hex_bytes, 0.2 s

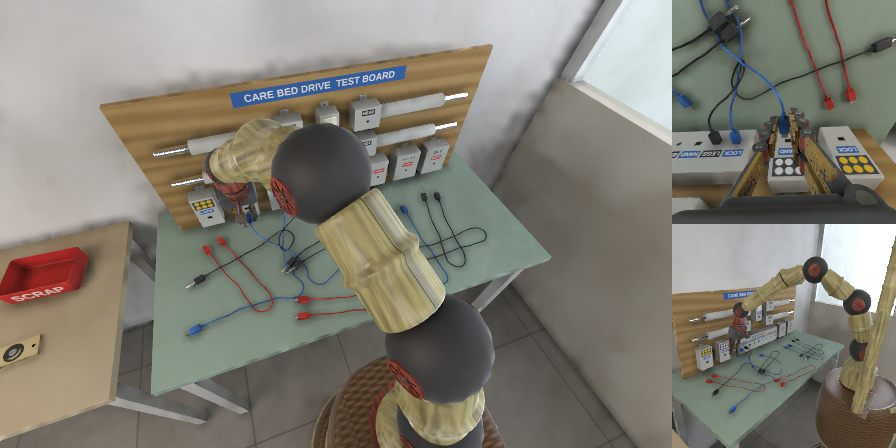R -268 710 578, -7 97 25, -95 1 -32, 17. Base. Head -19 52. Camera 1643, 0 79 62, 100 0 0

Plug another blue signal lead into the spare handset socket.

772828907800800800FFD800800800800800
